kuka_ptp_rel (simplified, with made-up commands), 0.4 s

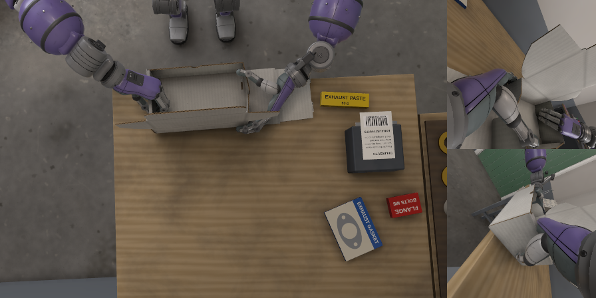R joints 59 47 -50 104 70 -40 -64, 524 -100 828, 54 9 -83, -1 99 10, 5, tips 14 39 124, 21 58 124, 4 60 125, -12 61 121. L joints 43 43 -33 86 129 -35 10, 519 115 866, -5 -100 -6, -96 3 26, 96, tips 15 22 117, 21 -115 118, 4 -116 120, -12 -117 116. Torso joints 422. Base. Camera 759 74 2057, -10 0 -99, 4 100 -1

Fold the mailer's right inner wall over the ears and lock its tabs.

R: PTP_REL {A1 0.16, A2 -0.04, A3 0.04, A4 0.25, A5 -0.24, A6 -0.25, A7 0.43}
R: GRIP(0.0)
R: SET_thumb({thumb_x 0.0, thumb_y -6.0, thumb_z 2.5})
R: SET_index({index_x 0.6, index_y 1.8, index_z 0.8})
R: SET_middle({middle_x -0.1, middle_y 1.3, middle_z 0.3})
R: SET_ring({ring_x -0.4, ring_y 1.6, ring_z 0.9})
